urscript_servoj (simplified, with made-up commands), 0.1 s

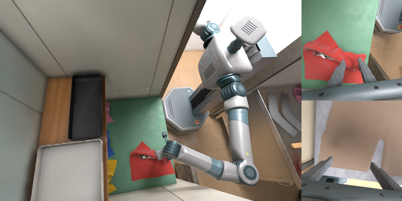R joints 93 51 -83 124 97 -96 74, 492 -239 930, 0 0 -100, 0 -100 0, 128. L joints 102 77 -103 108 92 -88 -44, 501 508 874, -1 0 -100, -96 -27 1, 43. Torso joints 613. Base. Camera 697 551 1850, -16 -38 -91, -98 14 12
right: servoj([1.6241, 0.8878, -1.4541, 2.1677, 1.6868, -1.6829, 1.2887])
right: rq_move(0)
left: servoj([1.7738, 1.3508, -1.7966, 1.8925, 1.6054, -1.5355, -0.7642])
left: rq_move(169)
set_torso([0.613])
set_base([0.000, 0.000, 0.0000])

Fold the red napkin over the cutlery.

right: servoj([1.6296, 0.8877, -1.4509, 2.1686, 1.6939, -1.6865, 1.2904])
left: servoj([1.8037, 1.2294, -1.8414, 1.8293, 1.6332, -1.4980, -0.8090])
set_torso([0.611])
set_base([0.000, 0.000, 0.0003])
